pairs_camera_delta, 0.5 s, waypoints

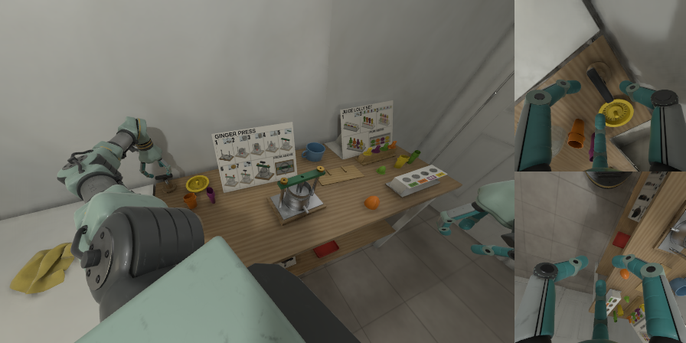R 437 132 362, 4 69 72, -20 -70 68, 42, tips 0 -29 147, 25 14 147, -24 15 146. L -465 -3 821, -3 67 74, -26 -72 64, 66, tips 0 41 147, 35 -20 146, -36 -21 146. Base. Head 48 43. Camera 694, 0 -73 -69

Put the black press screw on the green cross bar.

R: rotation rx=+0.1 ry=+0.0 rz=+0.0 grip=+1 thumb thumb_x=+0 thumb_y=+0 thumb_z=+0 index index_x=+0 index_y=+0 index_z=+0 middle middle_x=-1 middle_y=+0 middle_z=+0 | L: position x=+2 y=+17 z=+16 rotation rx=+0.4 ry=+0.0 rz=-0.7 grip=-9 thumb thumb_x=+0 thumb_y=-6 thumb_z=+0 index index_x=-5 index_y=+3 index_z=+0 middle middle_x=+5 middle_y=+3 middle_z=+0 | base forward=+0 left=+0 turn_left=+0.0
